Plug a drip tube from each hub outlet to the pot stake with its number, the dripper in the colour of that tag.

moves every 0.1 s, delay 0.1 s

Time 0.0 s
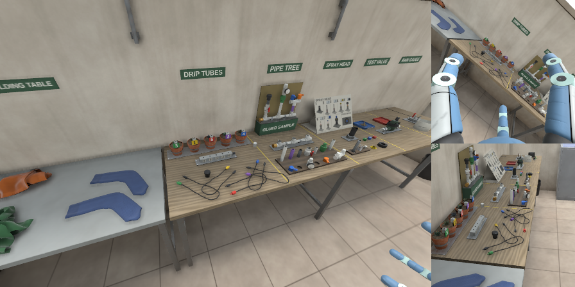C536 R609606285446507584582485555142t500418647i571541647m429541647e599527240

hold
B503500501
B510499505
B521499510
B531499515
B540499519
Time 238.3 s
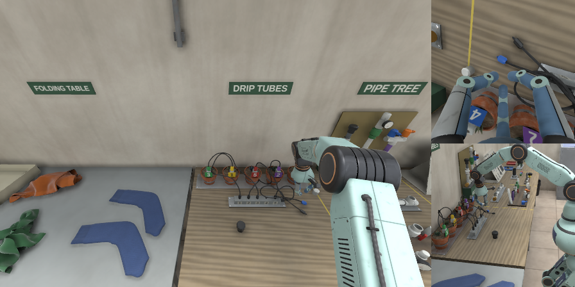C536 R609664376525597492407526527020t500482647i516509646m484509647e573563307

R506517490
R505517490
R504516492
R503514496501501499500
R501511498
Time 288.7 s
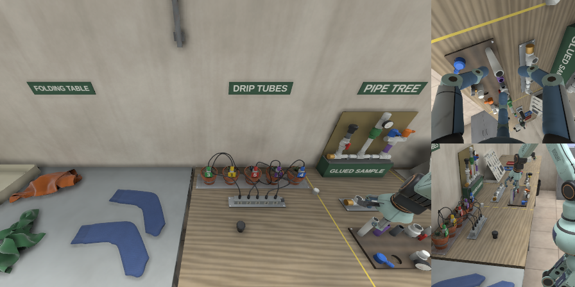C536 R657641332530591529565459564060t500462647i533519647m467519646e584530268

R477464484502498499500
R474467482501498499500
R478475485
R485484490500499500500
R493491495
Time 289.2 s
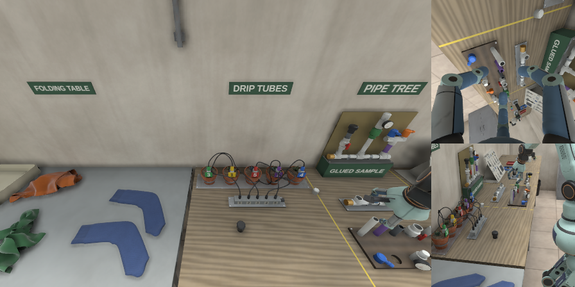C536 R645625324531590532562456565060t500462647i533519647m467519646e571521256

R498496498
hold
R500500500
hold
hold
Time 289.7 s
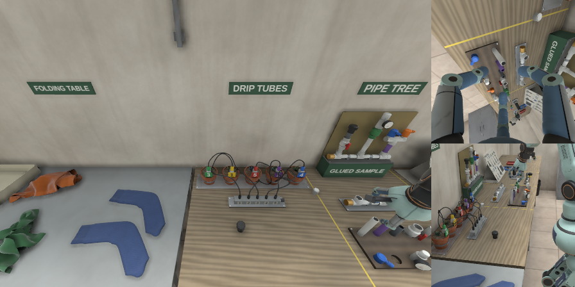C536 R644623323530590532562456566060t500462647i533519647m467519646e570520254

hold
hold
hold
hold
hold
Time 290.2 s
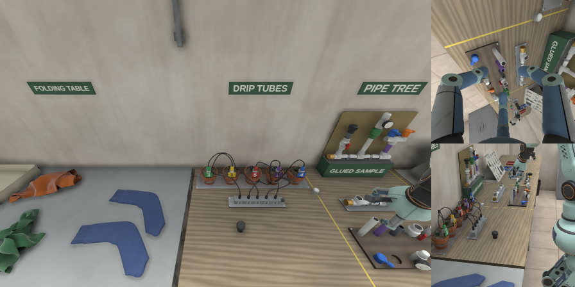C536 R644623323530590532562456566060t500462647i533519647m467519646e570520255

done
